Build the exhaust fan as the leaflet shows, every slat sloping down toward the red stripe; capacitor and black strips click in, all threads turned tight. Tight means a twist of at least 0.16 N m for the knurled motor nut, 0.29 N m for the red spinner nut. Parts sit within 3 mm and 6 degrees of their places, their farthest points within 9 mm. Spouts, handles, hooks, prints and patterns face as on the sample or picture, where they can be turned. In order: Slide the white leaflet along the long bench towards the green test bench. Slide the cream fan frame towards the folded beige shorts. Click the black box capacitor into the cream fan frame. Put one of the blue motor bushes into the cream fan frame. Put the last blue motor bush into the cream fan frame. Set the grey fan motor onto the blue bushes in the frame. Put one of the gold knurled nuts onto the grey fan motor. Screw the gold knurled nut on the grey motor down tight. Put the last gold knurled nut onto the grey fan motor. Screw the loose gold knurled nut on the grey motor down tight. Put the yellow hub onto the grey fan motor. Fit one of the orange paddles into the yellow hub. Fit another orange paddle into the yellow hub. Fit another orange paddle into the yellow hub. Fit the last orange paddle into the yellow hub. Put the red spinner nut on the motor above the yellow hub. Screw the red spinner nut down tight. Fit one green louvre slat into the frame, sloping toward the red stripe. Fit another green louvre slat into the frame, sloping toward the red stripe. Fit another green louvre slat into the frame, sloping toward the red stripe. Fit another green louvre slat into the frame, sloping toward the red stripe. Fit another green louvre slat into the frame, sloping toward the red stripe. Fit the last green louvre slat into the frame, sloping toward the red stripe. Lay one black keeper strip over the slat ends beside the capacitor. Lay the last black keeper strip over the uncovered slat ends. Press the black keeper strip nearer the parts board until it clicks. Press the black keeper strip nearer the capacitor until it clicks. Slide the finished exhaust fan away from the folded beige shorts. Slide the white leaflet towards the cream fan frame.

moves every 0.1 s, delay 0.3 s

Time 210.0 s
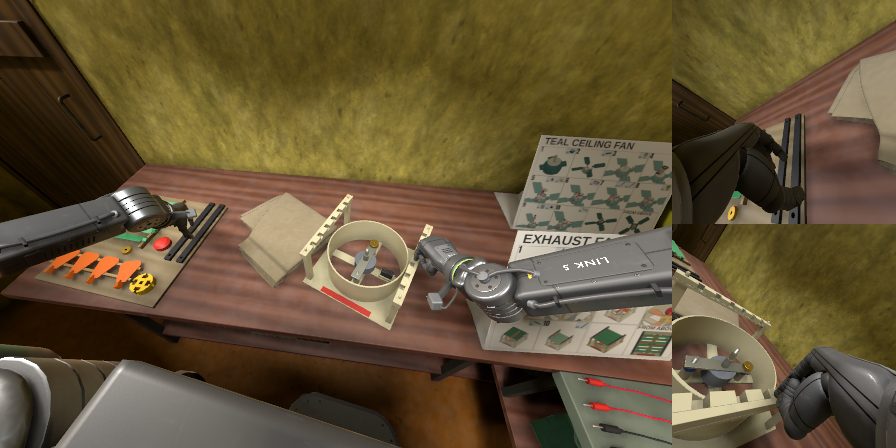C548 R547620325491594534476465590000t518537568i514543605m505537563r491534555l481532550e606534271 L399627354500600501533501405023t513485604i513436605m505463562r492466555l482467550e374558266 E514549

Ri499506501 L426516501500475501500
Ri499506501 L427515501500476501500
Ri499506501 L429514501500477501500
Ri499506501 L437514501500480501500
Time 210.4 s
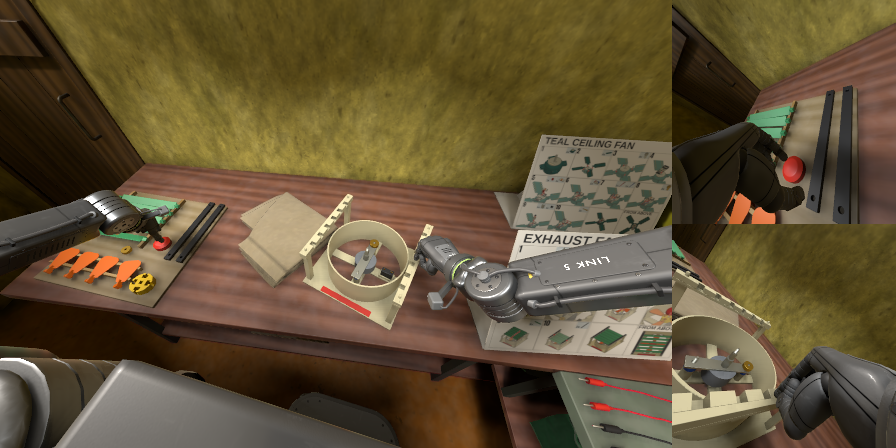C548 R547620325491594534476465590000t518537568i514543605m505537563r491534555l481532550e606533271 L371633354501600501560500420023t513485604i513436605m505463562r492466555l482467550e374559266 E514549

Ri499506501 L446514502500483501500
Ri499506501 L462514502500487501500
Ri499506501 L477515502500492501500
L490513502
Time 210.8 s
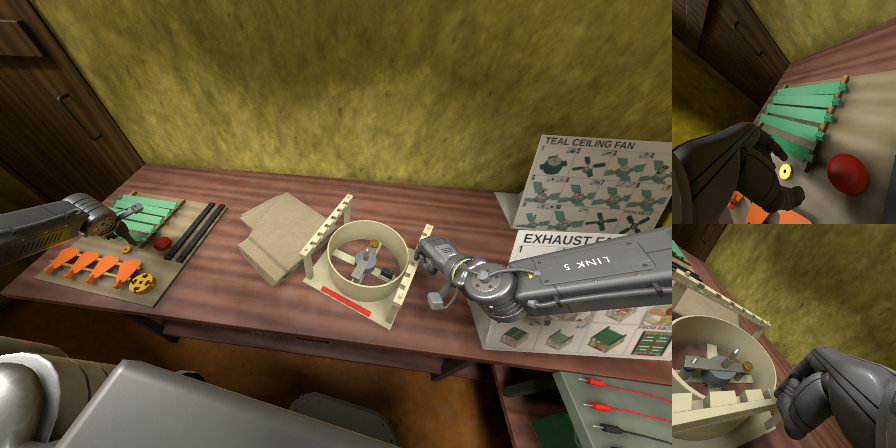C549 R547620325491594534476465590000t518537568i514543605m505537563r491534555l481532550e606533271 L348638353501600500578499438023t513485604i513436605m505463562r492466555l482467550e376559273 E514549

hold
hold
hold
hold
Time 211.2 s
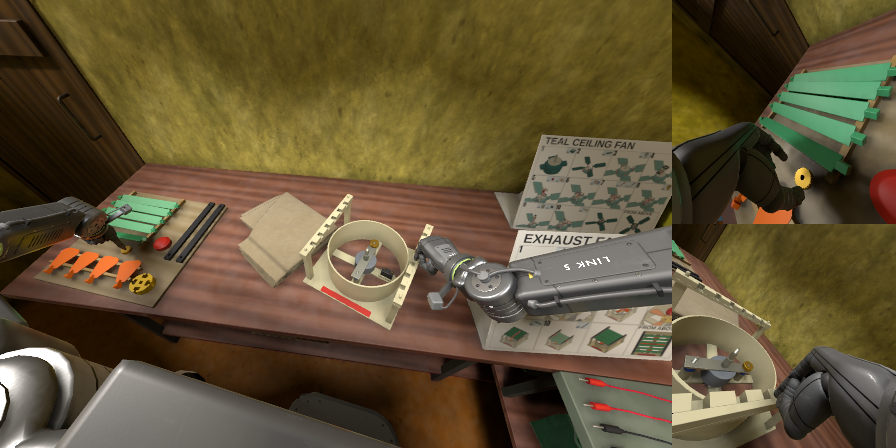C549 R547620324491594534476465590000t518537568i514543605m505537563r491534555l481532550e606533271 L338643353501600500585500447023t513485604i513436605m505463562r492466555l482467550e380560280 E514549

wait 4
L502500500
hold
hold
hold
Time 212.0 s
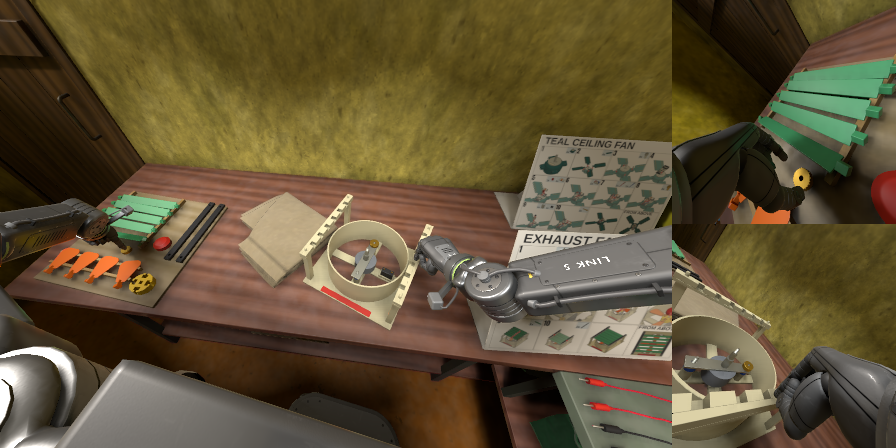C549 R547620324491594534476465590000t518537568i514543605m505537563r491534555l481532550e606533271 L338643354500600500585500448023t513485604i513436605m505463562r492466555l482467550e380560281 E514549

Ri499507501 L501505501
Ri499507501 L502510501
L502515501
L502516501
L502516501
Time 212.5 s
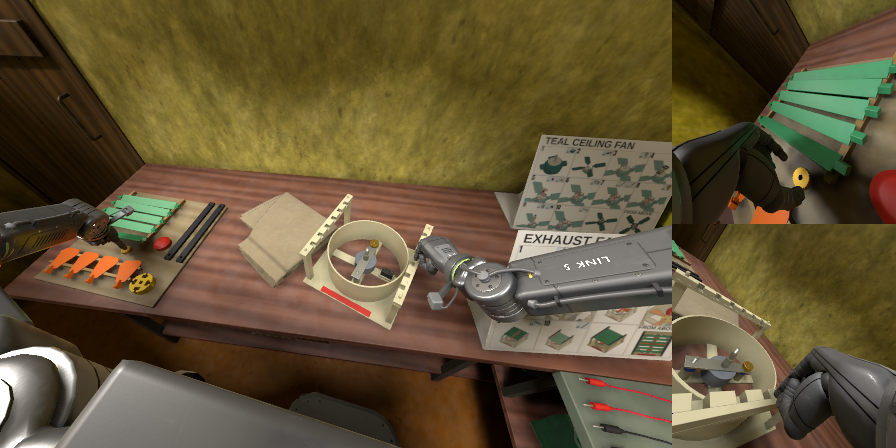C549 R547620325491594534476465590000t518537568i514543605m505537563r491534555l481532550e606533271 L338644354500600500585500448023t513485604i513436605m505463562r492466555l482467550e380560281 E514549

L501513501t500498500i500503500e504510506
L501509501t500496500i500505500
hold
Lt499497500i499505500
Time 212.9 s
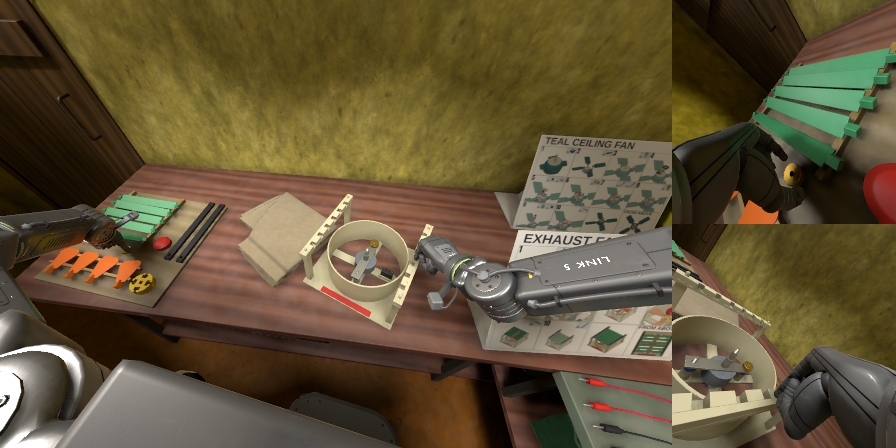C549 R547620324491594534476465590000t518537568i514543605m505537563r491534555l481532550e606533271 L338649354500600500585500448023t513485604i513436605m505463562r492466555l482467550e382562284 E514549

Lt499497500i499505500
Lt500497500i500505500
Lt500497501i500506500
Lt500501500i500502499
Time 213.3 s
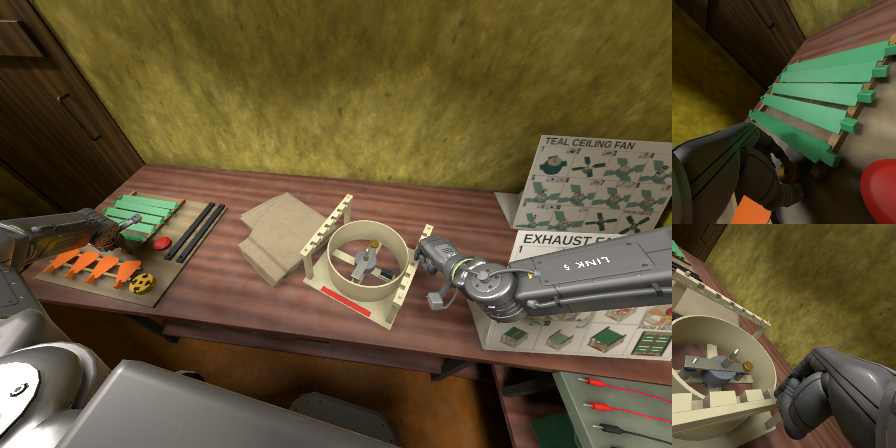C549 R547620324491594534476465590000t518537568i514543605m505537563r491534555l481532550e606533271 L338651354500600500585500448016t513482604i513441605m505463562r492466555l482467550e382564285 E514549

Ri499506501 Lt501496499i501506498r500500499l500500499
Lt501490497i502509497m500500498r500500497l501500498
Lt501487497i502510497m500500497
L501496500i501510497l501500498
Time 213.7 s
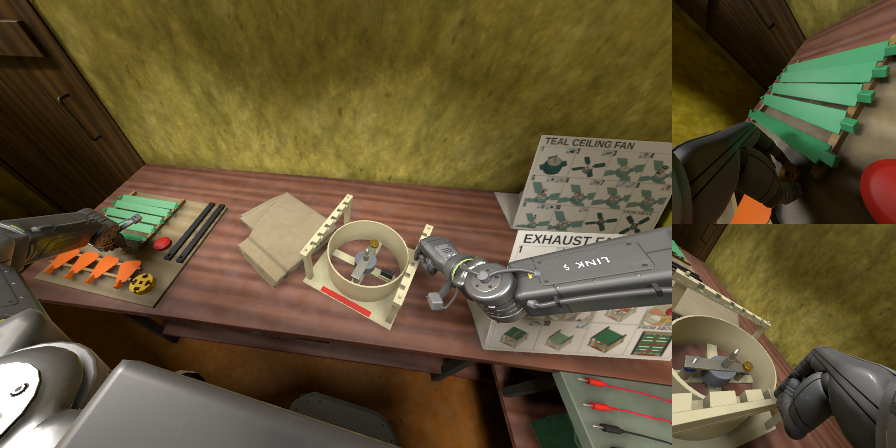C549 R547620324491594534476465590000t518537568i514543605m505537563r491534555l481532550e606533271 L338651354500600500585500448014t512480605i512445606m505463562r492466555l482467550e382564285 E514549

L502489500i501511497m500500497r500500498l500500498
L506484500500501500500r500500498l500500498
L512482499500502500500m500500497r500500498l500500498
Ri499507501 L524483497500505500500
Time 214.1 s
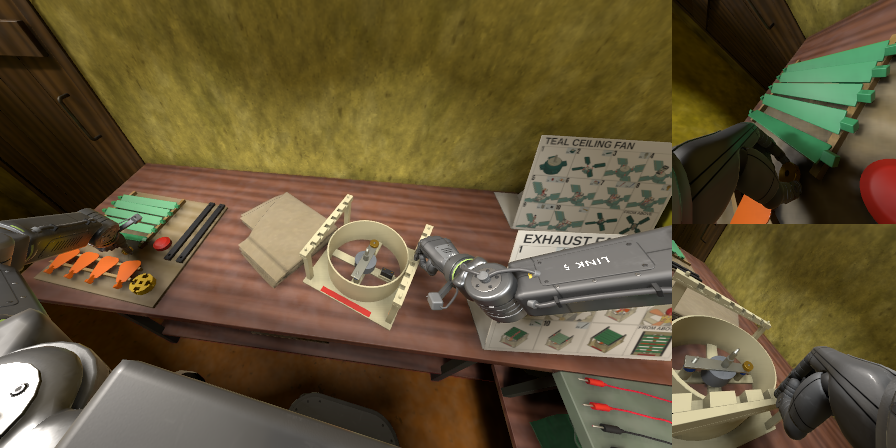C549 R547620324491594534476465590000t518537568i514543605m505537563r491534555l481532550e606533271 L338651354500600500585500448011t513479604i513446605m505463559r492466553l483467548e382564285 E514549

Ri499507501 L537483495500508500500m500500498r500500498l500499498
Ri499507501 L551482493500511500500m500500498r500500498
Ri499507501 L562480492500514500500
Ri499507501 L570479491500516500500m500500498r500499498l500499499
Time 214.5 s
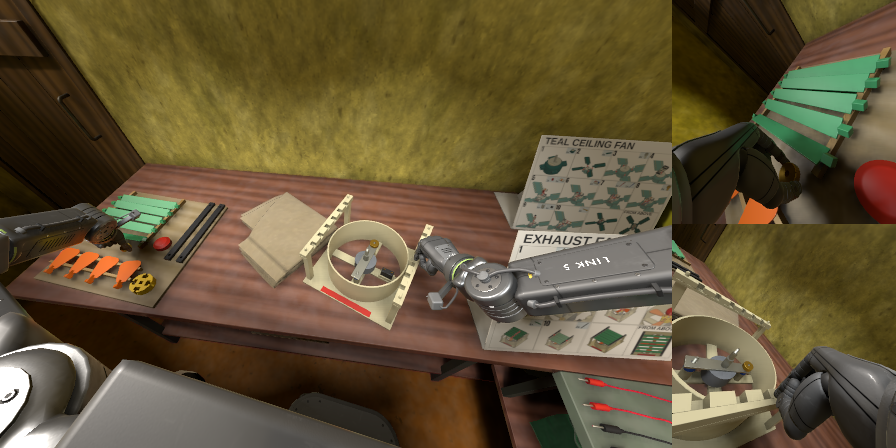C549 R547620324491594534476465590000t518537568i514543605m505537563r491534555l481532550e606533271 L341646354500600500584500446012t513479604i513446605m505463556r492466551l482467546e380561280 E514549

L575478490500516499500
L576478490500517499500
Ri499506501 L577478490499517499500
L577478490499517499500m500499499r499499499l500499499e499500491
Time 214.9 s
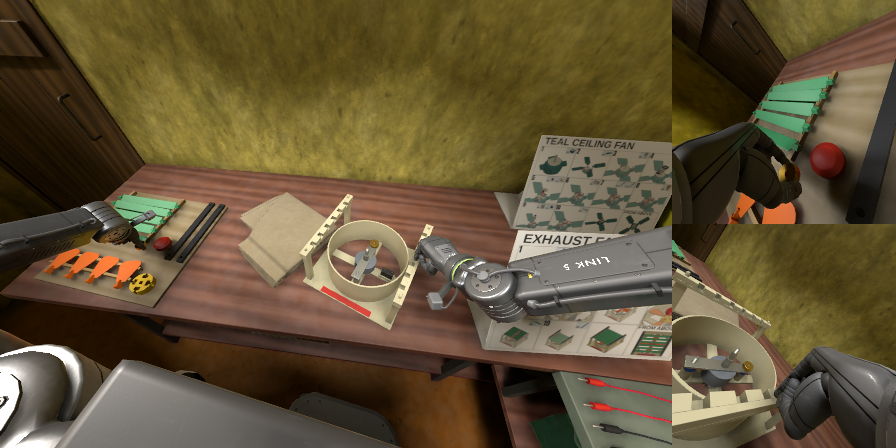C548 R547620325491594534476465590000t518537568i514543605m505537563r491534555l481532550e606533271 L359640351499600500576501435012t513479604i513446605m505463554r492466548l482466544e376558270 E514549

L577479490499517499500e500501497
L576479490499517500500e501502503
L577479490499517500500
L577479489499517500500
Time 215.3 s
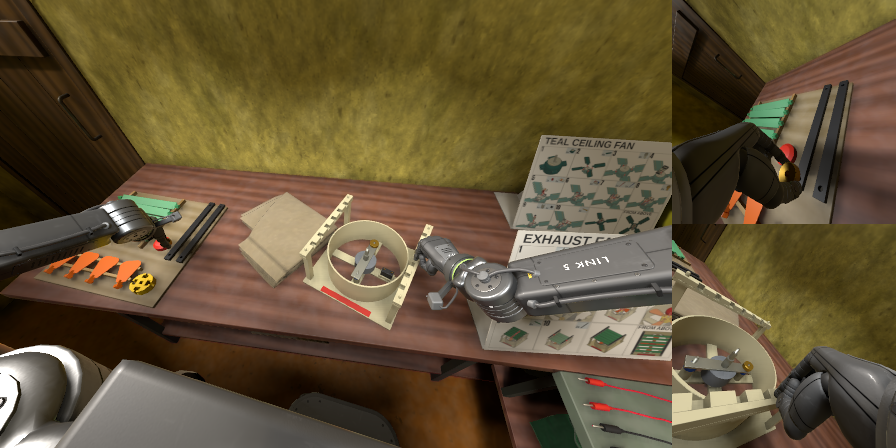C548 R547620325491594534476465590000t518537568i514543605m505537563r491534555l481532550e606533271 L381634348500600501564501423012t513479604i513446605m505463553r492465548l482465543e374557265 E514549

L577479489499517499500
L577479489499517499500
L577479490499518499500
L577480490499518499500
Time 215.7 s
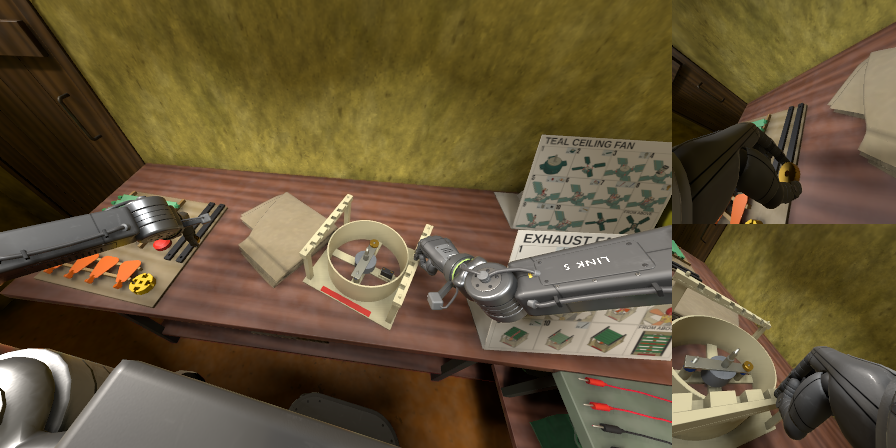C548 R547620325491594534476465590000t518537568i514543605m505537563r491534555l481532550e606533271 L405626345499600500549501413012t513479604i513446605m505462552r491465547l482465543e375558267 E514549

L576480490500517499500
L576479489500517499500e525493550
L576479489500517500500e532489552
L576478490499517500500e539481555
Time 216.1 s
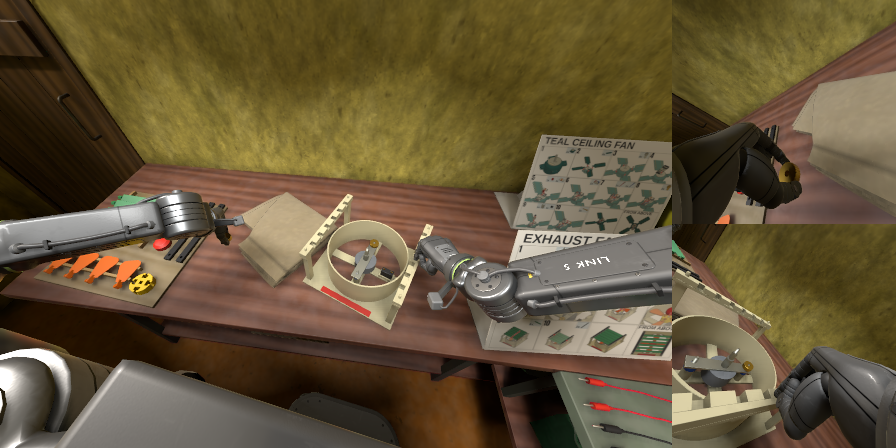C548 R547620325491594534476465590000t518537568i514543605m505537563r491534555l481532550e606533271 L433618341500600500529500404012t513479604i513446605m505462552r491465547l482465543e378557277 E514549

L575479490499517500500e545475554
L575479490499517500500e554463552
L575479489500517500500e562453547
L575478489500517500500e564454540
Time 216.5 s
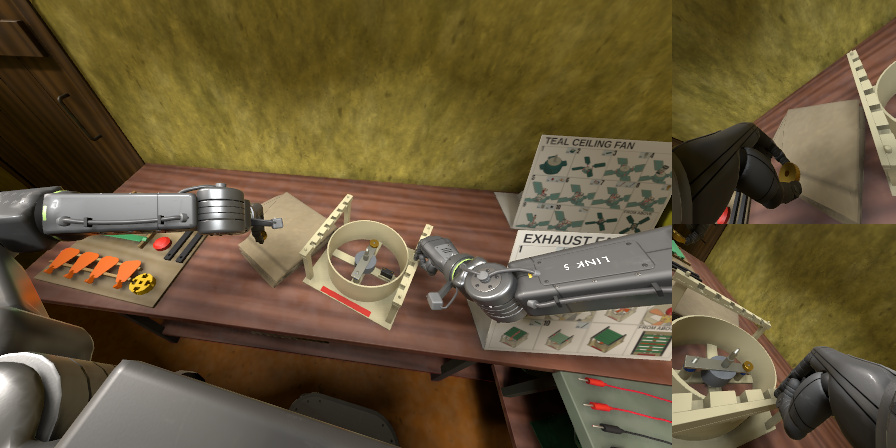C549 R547620324491594534476465590000t518537568i514543605m505537563r491534555l481532550e606533271 L457612337500600501510501401012t513479604i513446605m505462552r491465547l482465543e387554294 E514549

L575479489500517500500e565463533
L574486490500518499500e563477527
L574497490500520499500e562490524
L566516491499522499500e552507521
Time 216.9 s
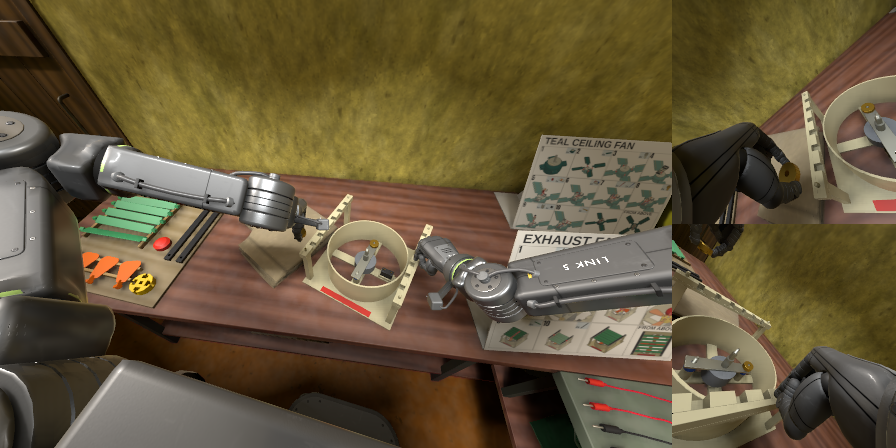C549 R547620324491594534476465590000t518537568i514543605m505537563r491534555l481532550e605533271 L482605334500600500491500400012t513479604i513446605m505462552r491465547l482465543e406541310 E514549

L551540493499523499500e539523518
L532558496500522499500e526535513
L515569498500519499500e511542510
L505568499500516499500e505543506
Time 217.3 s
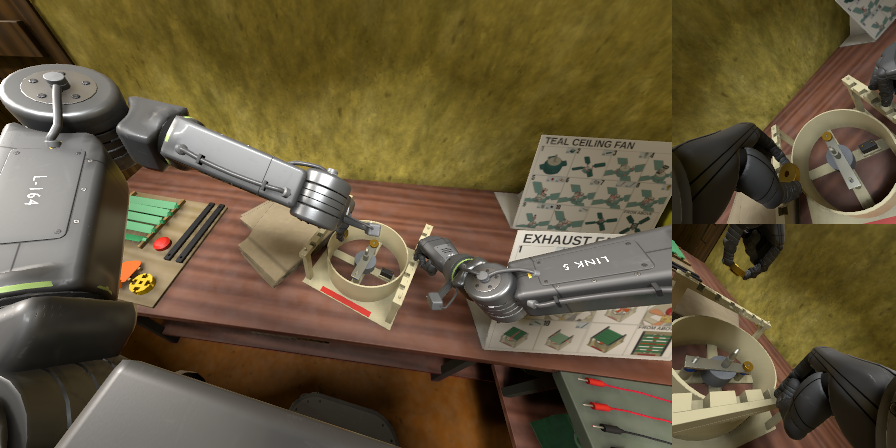C549 R546620324491594534476465590000t518537568i514543605m505537563r491534555l481532550e605533271 L505603330499600500471500404012t513479604i513446605m505462552r491465547l482465543e427536319 E514549

L500560499500513499500e500538504
L498549500500509499500e500531502
L498536500
L498524500
